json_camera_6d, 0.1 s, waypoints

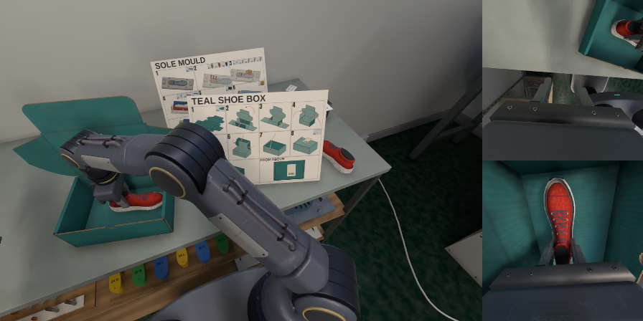R -349 116 658, 0 63 77, 16 76 -62, 30. L -503 162 411, 0 63 77, 93 -28 23, 45. Base. Head -21 50. Camera 631, 0 -64 -77
{"right": {"position": [-0.349, 0.116, 0.658], "rotation": [0.987, -0.124, 0.103, 0.161, 0.765, -0.624], "gripper": 0.030}, "left": {"position": [-0.503, 0.162, 0.411], "rotation": [-0.358, -0.723, 0.591, 0.934, -0.278, 0.226], "gripper": 0.045}, "base": [0.000, 0.000, 0.000], "head": [-0.373, 0.881]}

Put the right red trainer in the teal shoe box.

{"right": {"position": [-0.348, 0.121, 0.664], "rotation": [0.987, -0.125, 0.104, 0.162, 0.765, -0.624], "gripper": 0.050}, "left": {"position": [-0.503, 0.161, 0.411], "rotation": [-0.358, -0.723, 0.591, 0.934, -0.277, 0.226], "gripper": 0.045}, "base": [0.000, 0.000, 0.000], "head": [-0.365, 0.881]}
